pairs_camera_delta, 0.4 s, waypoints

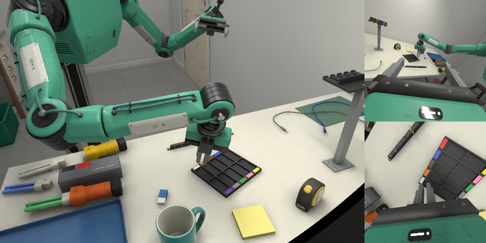R 56 105 736, -10 71 70, 98 20 -7, 8. L 113 -359 1041, -15 60 -79, -98 -19 4, 110. Camera 542, -6 -84 -54

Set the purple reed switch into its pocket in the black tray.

R: position x=-5 y=+4 z=+7 rotation rx=-2.2 ry=+20.3 rz=+23.3 grip=+1 | L: position x=+0 y=+0 z=+0 rotation rx=+0.0 ry=+0.0 rz=+0.0
